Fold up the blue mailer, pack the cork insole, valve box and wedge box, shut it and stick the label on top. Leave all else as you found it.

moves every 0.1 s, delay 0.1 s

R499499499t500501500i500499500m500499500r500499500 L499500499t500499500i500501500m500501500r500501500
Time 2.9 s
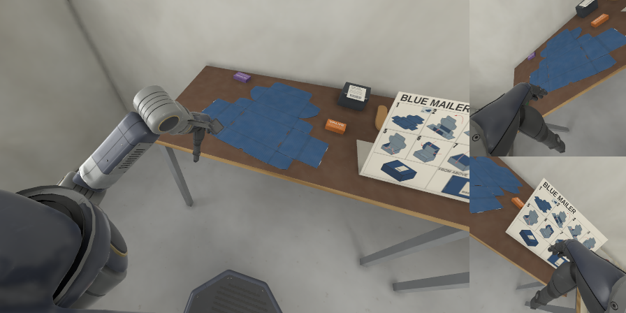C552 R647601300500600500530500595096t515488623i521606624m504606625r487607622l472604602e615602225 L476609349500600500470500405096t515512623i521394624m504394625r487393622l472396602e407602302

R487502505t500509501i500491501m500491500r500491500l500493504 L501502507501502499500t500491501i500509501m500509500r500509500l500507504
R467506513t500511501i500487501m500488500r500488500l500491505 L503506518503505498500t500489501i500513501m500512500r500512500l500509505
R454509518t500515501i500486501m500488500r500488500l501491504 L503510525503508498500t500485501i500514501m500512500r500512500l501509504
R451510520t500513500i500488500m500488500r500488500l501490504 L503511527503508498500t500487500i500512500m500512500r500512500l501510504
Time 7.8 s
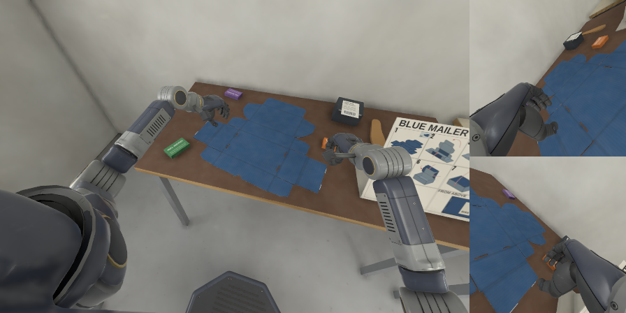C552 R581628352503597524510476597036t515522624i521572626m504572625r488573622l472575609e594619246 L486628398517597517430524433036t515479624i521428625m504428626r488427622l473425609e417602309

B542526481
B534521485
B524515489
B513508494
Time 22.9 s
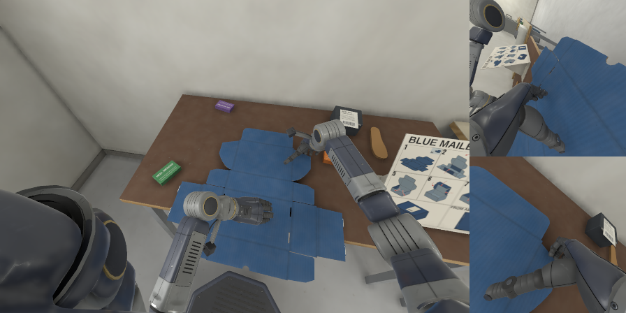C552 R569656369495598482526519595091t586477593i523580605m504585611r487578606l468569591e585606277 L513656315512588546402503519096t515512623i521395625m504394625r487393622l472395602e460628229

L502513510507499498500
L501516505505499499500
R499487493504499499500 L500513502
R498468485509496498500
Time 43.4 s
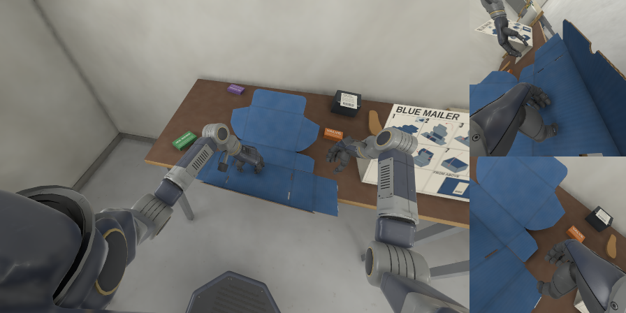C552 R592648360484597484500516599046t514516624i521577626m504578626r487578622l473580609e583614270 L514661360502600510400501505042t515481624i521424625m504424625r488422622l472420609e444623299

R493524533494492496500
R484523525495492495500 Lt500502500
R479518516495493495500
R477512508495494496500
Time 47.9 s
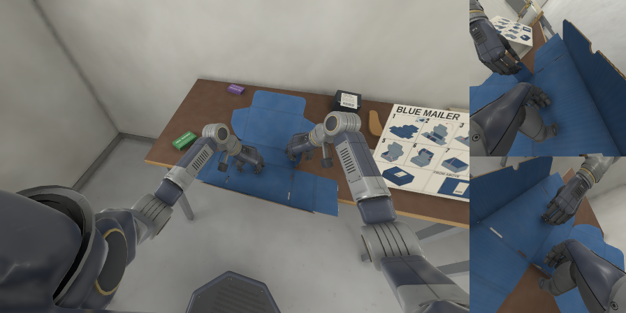C552 R562647364536591519409530530027t515525624i521567625m504566626r487568622l472569609e581609277 L514661360502600510400502505043t515481624i521425625m504423626r488422622l472420609e444623299

R497504502t500505500i500495500m500494500r500495500l500495500
R497501501t500505500i500495500m500494500r500495500l500495500
R498500501t500505500i500495500m500494500r500495500l500495500
R498500501t500505500i500495500m500494500r500495500l500495500
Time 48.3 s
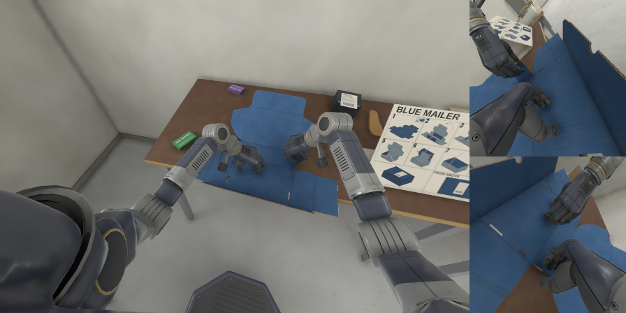C552 R561647365537591519409532528014t515530625i521560626m504559626r487562622l472563609e580609278 L514661360502600510400502505043t515481624i521424625m504423626r488422622l472420609e444623299

R497500501t500505500i500494500m500494500r500495500l500495500
Rt500505500i500494500m500494500r500495500l500495500
R498500501t500505500i500494500r500495500l500495500
Rt500506500i500495500r500495500l500495500
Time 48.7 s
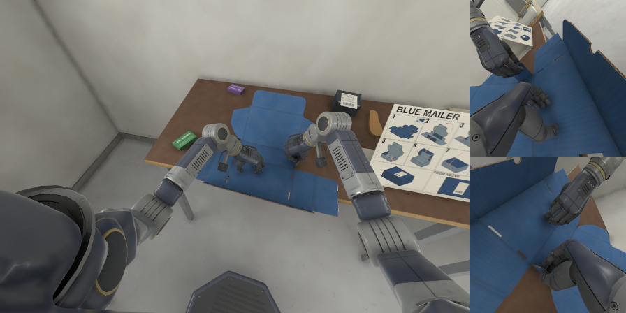C552 R560647365537591519409531528003t515535625i521554626m504552626r487556622l472557609e580608279 L514661360502600510400502505043t515481624i521424625m504423626r488422622l472420609e444623299

Rt500506498i500497498m500498498r500491500l500492500
R499501500t502517493i499491496m500495497
Rt503527487i498486493m500492495
Rt504529485i498484492m500491495r501495498
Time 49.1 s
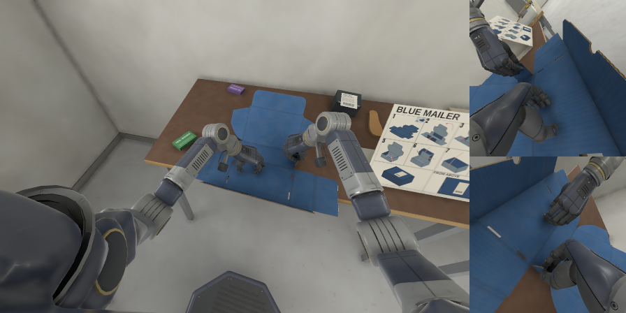C552 R560647365537591519409531528000t515538624i521552625m504551625r487549623l472549609e580608279 L514661360502600510400502505043t515481624i521424625m504423626r488422622l472420609e444623299

Rt504529486i499484492m501490495r502494497
R500500500t504528487
R498500494m501491496
R495501487i503486494r501496498
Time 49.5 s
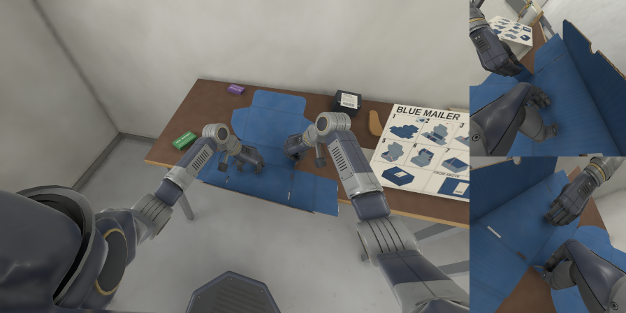C552 R559647364537591519409531528000t515538624i517551624m505550625r488548622l472549609e580609278 L514661360502600510400502505043t515481624i521424625m504423626r488422622l472420609e444623299

R494503483
R494506482
R494509483t502530485i495488494m501494497r500499499
R494511483
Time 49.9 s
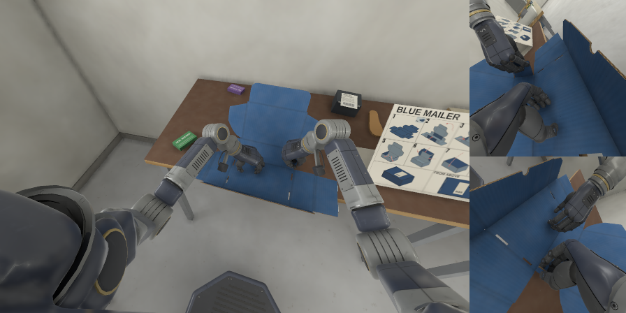C552 R557649357537591520409531529000t516537624i526550625m504548624r488546621l472549609e580614272 L514661360502600510400502505043t515481624i521424625m504423626r488422622l472420609e444623299

R495514484
R495516486t504530486i498486494
R496518487
R497520488i499484493
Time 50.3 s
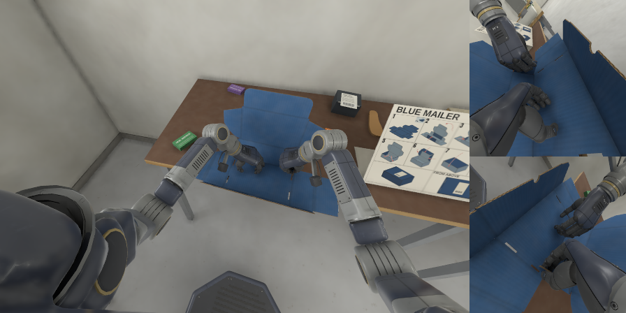C552 R555653352537591520409531529000t515538624i522552625m505550625r488547621l472549609e579619267 L514661360502600510400502505043t515481624i521424625m504423626r488422622l472420609e444623299

R498520492
R499519496
R500519497
R501518498499500500500
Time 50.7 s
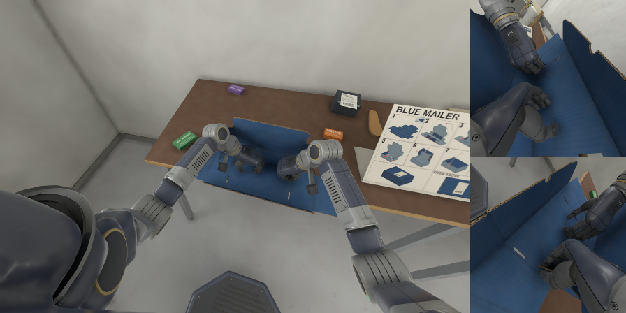C552 R554659350537591520409531529000t517538624i522552625m505550624r488546620l472549609e578621265 L514661360502599510400502505043t515481624i521424625m504423626r488422622l472420609e444623299

R501515499
hold
hold
R501509500494502501500
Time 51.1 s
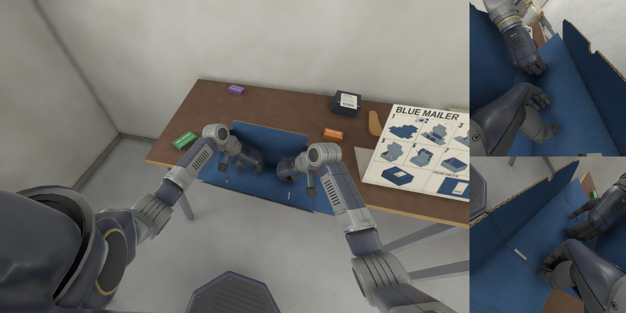C552 R554660350537591521409530529000t517537624i522551625m505549624r488546620l472549609e578622264 L514661361502599510400502505042t514481623i520424625m504423626r488422622l472420609e444623299

R501505501490505502500t503535482i498483491m500492496r500499499
R499503501489506502500t503536480i497482490r500498499
R499503501489505502500i498481490m500491495
R499505501489504503500m500490495r500499500
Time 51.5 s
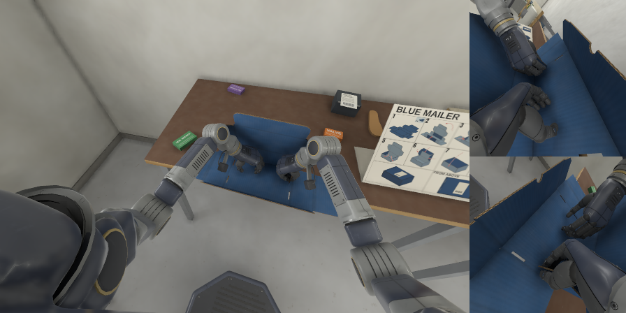C552 R553659350534594507410530532000t517538624i521552625m505549624r488545620l472549609e577618269 L514661360502600510400502505043t515481624i521424625m504423626r488422622l472420609e444623299

R499508501488504503500
R500511501488504503500
R501513500489504503500
R502512499492503502500
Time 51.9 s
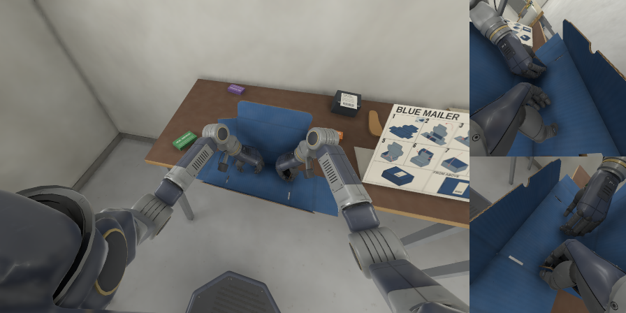C552 R552660351529596493410530532000t518538624i520552625m502548623r488545620l473549609e576613276 L514661360502599510400502505042t515481624i521424625m504423626r488422622l472420609e444623299

R502512498495501500500
hold
hold
R503512498494501500500 L491499500498496500500
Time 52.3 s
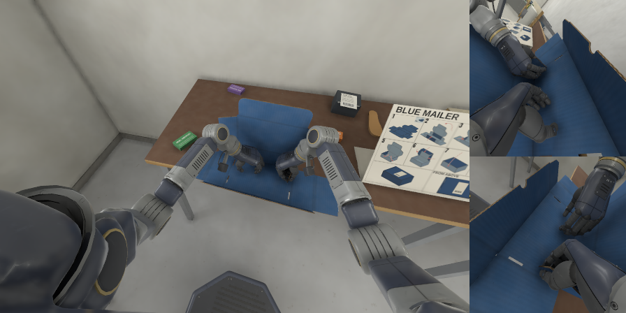C552 R552660351528596492410529532000t518538624i520552625m502548623r488545620l473549609e576613277 L514661361502599510400502505042t515481624i520424625m504423626r488422622l472420609e444623299

R503512499492501501500 L481487502497490499500
R503513499492501501500 L471481506496482498500
R503514498492501500500m503493497r500498499 L463485508495476499500t500501500i500499500
L459491510495473499500t500501500e489506483
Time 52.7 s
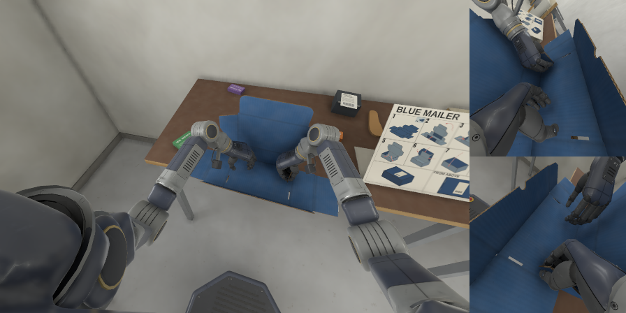C552 R552660351527596489409529530000t519538624i520551625m503548624r488545620l474548609e576611278 L502655362502600505402503480045t515483624i521423625m504423626r488422622l472420609e441626293

L457495512494473499500
L457497516493474498500
L458498519493474497500
L458499521493473496500
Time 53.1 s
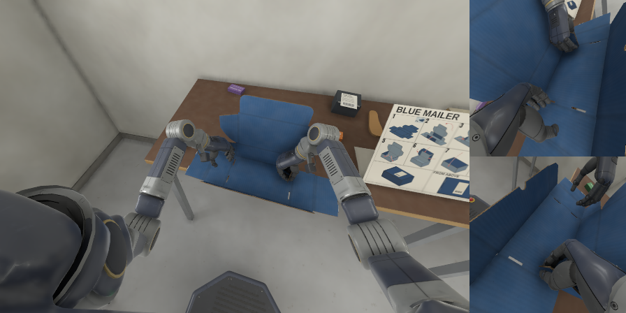C552 R552660351527596489409529530000t519538624i520551624m506549625r488544619l474548609e576611278 L483653368506600496418502442046t515483624i521422625m504423626r488422622l472420609e438627288

L460500522493473495500
L470504526494474494500
L481509531495474494500
L495514536495474494500
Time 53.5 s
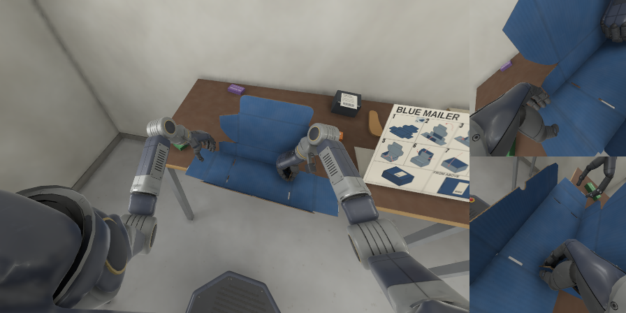C552 R552660351527596489409529530000t519538624i520551624m506549625r488544619l474548609e576611278 L470654379518598491448501414046t515483624i521422625m504423626r488422622l472420609e437627290

L504516537497475495500
L506511524499485497500
L503504509500495499500
hold
